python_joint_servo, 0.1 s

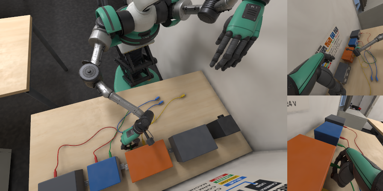R joints 96 42 -88 73 -136 96 -38, 681 -377 771, 38 -9 -92, -23 -97 0, 0, tips 17 36 107, 19 55 108, 7 45 63, -10 43 56, -22 41 51. L joints 130 5 -46 46 81 -97 -5, 595 -11 1219, 4 -7 -100, -61 79 -8, 96, tips 15 12 123, 21 -106 124, 4 -106 125, -13 -107 122, -28 -104 102. Torso joints 128. Base. Camera 740 -381 1516, -36 26 -90, 49 87 6
right.servo_j([1.681, 0.739, -1.540, 1.270, -2.379, 1.672, -0.658])
right.gripper.move(0.000)
right.move_thumb(0.017, 0.036, 0.107)
right.move_index(0.019, 0.055, 0.108)
right.move_middle(0.007, 0.045, 0.063)
right.move_ring(-0.010, 0.043, 0.056)
right.move_little(-0.022, 0.041, 0.051)
left.servo_j([2.270, 0.090, -0.811, 0.799, 1.414, -1.696, -0.095])
left.gripper.move(0.096)
left.move_thumb(0.015, 0.012, 0.123)
left.move_index(0.021, -0.106, 0.124)
left.move_middle(0.004, -0.106, 0.125)
left.move_ring(-0.013, -0.107, 0.122)
left.move_little(-0.028, -0.104, 0.102)
torso.move(0.128)
base.move(0.000, 0.000, 0.000)

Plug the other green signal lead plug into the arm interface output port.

right.servo_j([1.682, 0.737, -1.539, 1.266, -2.378, 1.671, -0.659])
right.gripper.move(0.001)
right.move_thumb(0.019, 0.042, 0.103)
right.move_index(0.020, 0.049, 0.104)
right.move_little(-0.021, 0.041, 0.051)
left.servo_j([2.269, 0.090, -0.811, 0.800, 1.414, -1.696, -0.094])
